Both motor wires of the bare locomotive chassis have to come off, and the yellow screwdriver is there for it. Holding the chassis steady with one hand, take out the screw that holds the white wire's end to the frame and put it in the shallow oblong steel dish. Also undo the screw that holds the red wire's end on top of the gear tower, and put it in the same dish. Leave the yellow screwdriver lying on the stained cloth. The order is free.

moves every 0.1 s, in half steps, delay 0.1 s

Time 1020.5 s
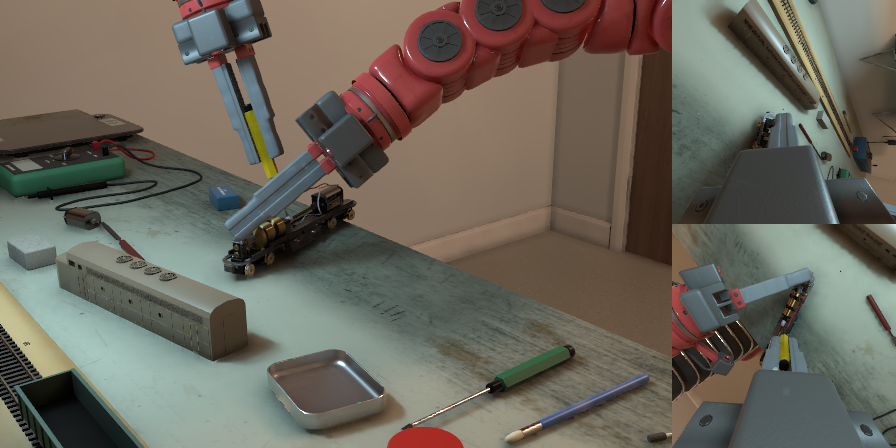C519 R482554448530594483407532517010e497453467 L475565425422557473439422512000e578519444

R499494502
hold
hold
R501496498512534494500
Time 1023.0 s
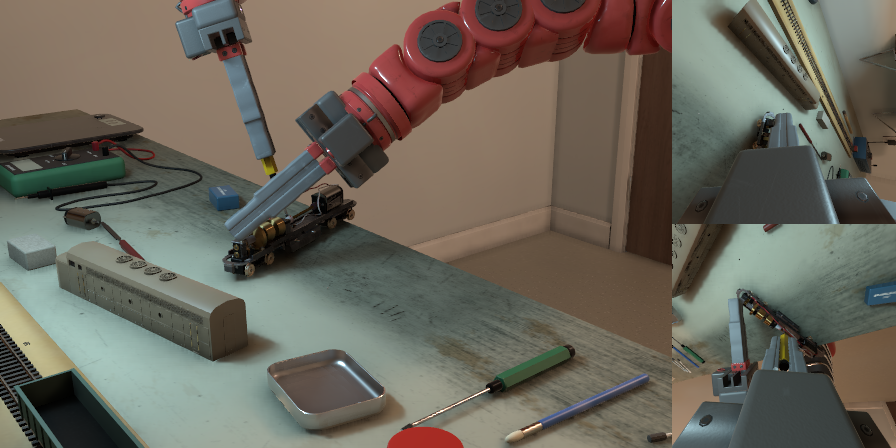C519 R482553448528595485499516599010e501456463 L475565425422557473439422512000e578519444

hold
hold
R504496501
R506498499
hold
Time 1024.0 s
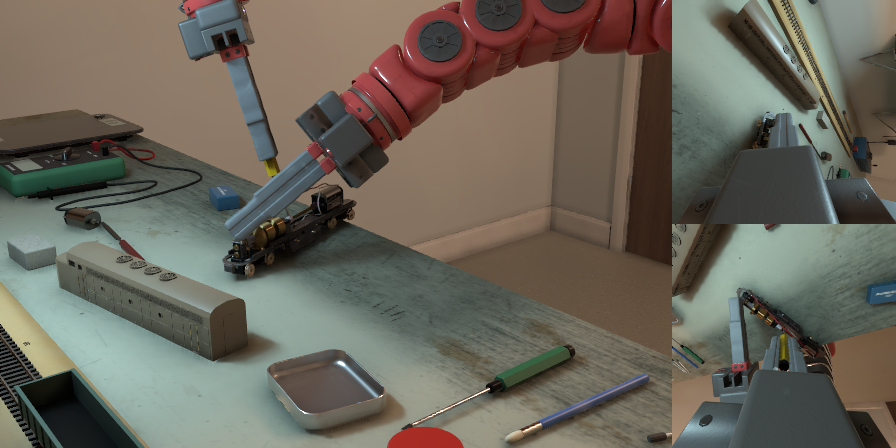C519 R483554447527595486499515599010e502455463 L475565425422557473439422512000e578519444

hold
hold
R503498500
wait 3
R504498501
hold
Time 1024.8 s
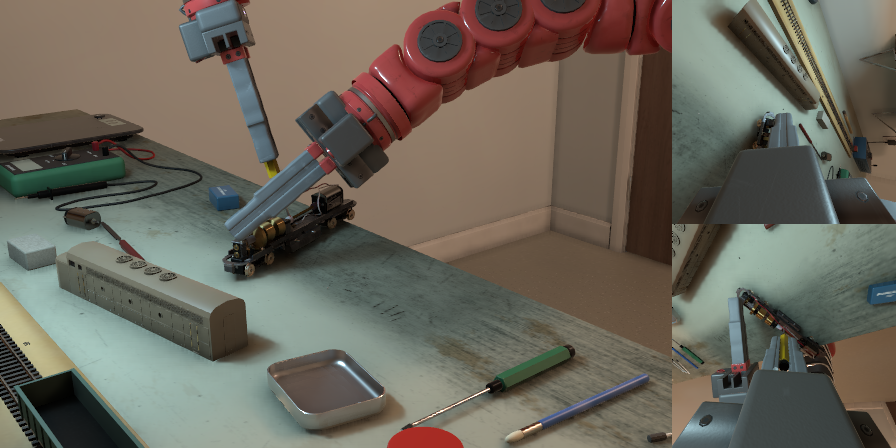C519 R483554447527595486499515599010e502456463 L475565425422557473439422512000e578519444

hold
hold
hold
R503498500
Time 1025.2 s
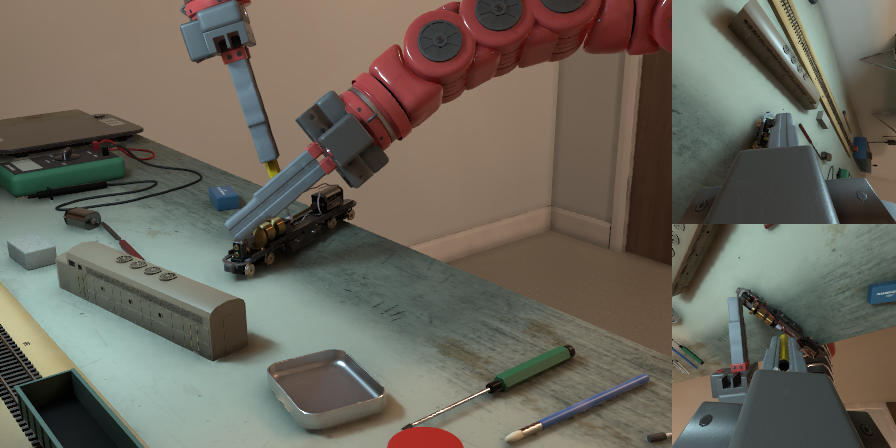C519 R483554448527595486499515599010e502455463 L475565425422557473439422512000e578519444

hold
hold
R503500500
hold
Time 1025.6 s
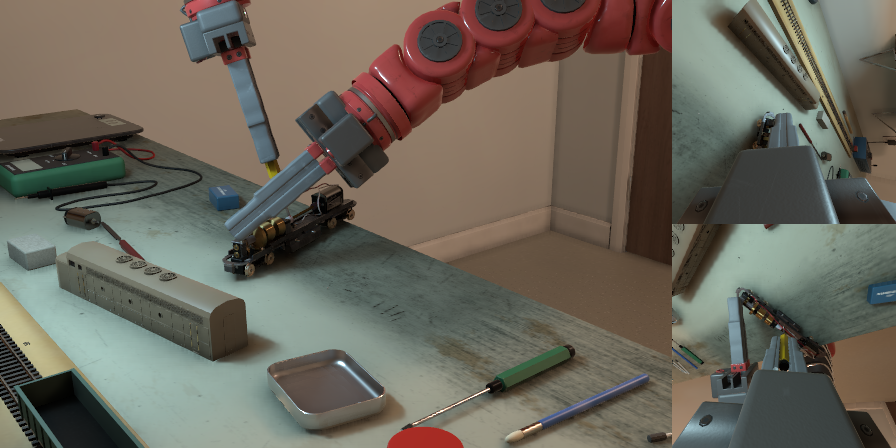C519 R483554448527595486499515599010e502456463 L475565425422557473439422512000e578519444

hold
R501500498496484502500
R501500498492472504500
R503500500492474504500
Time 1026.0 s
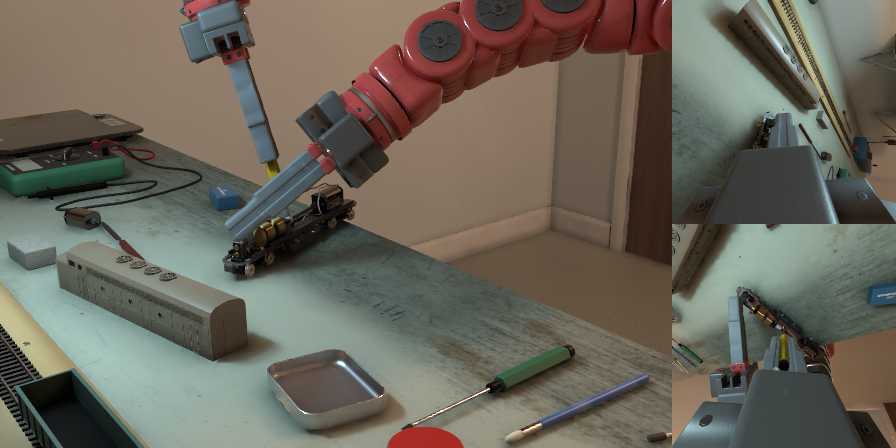C519 R483554448528595486495516599010e502456463 L475565425422557473439422512000e578519444

R503500500495484503500
hold
hold
hold
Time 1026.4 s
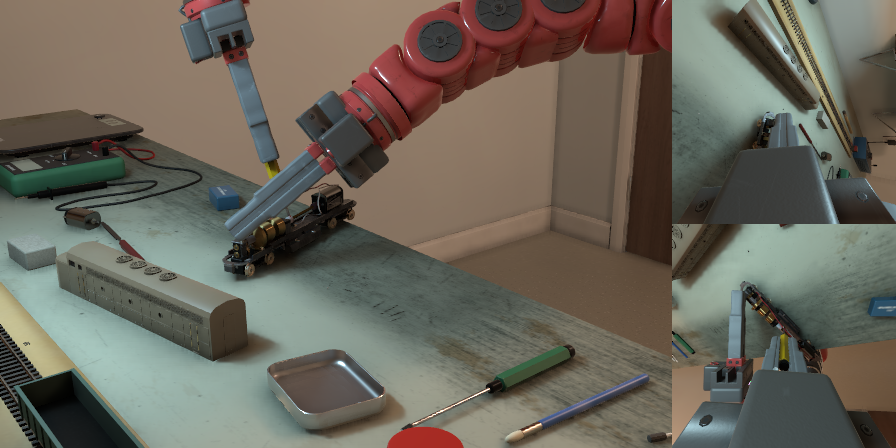C519 R483554448528595486486519597010e501455463 L475565425422557473439422512000e578519444

R503500500495484503500
R504500498492472507500e502502497
R504500498493474505500
hold
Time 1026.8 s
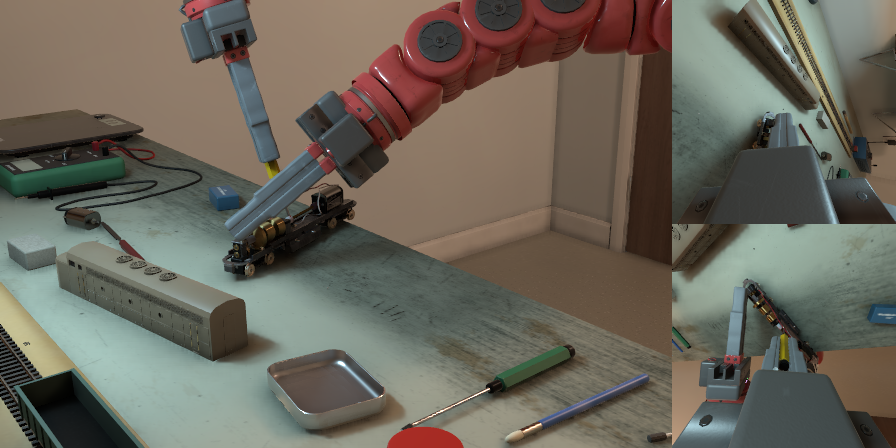C519 R483554448527595485477521595010e501455463 L475565425422557473439422512000e578519444

R504500498499492502500
hold
hold
hold
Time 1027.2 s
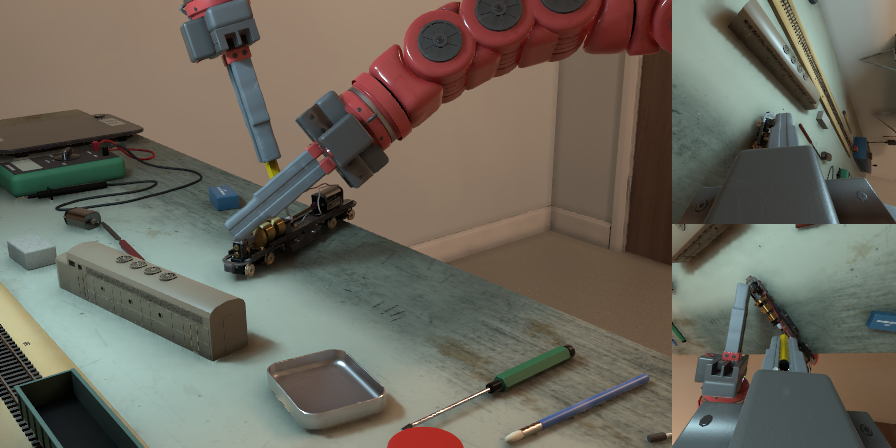C519 R483554447527595486472522594010e501455463 L475565425422557473439422512000e578519444

R503500500496486502500
R503500500492474504500
R503500500492474504500
hold
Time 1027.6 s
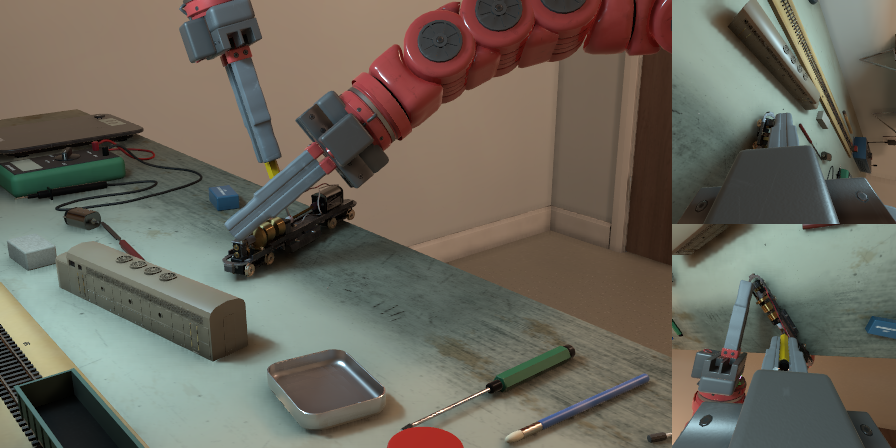C519 R483554447527595486463524590010e501455463 L475565425422557473439422512000e578519444

hold
hold
hold
R506500499495484503500
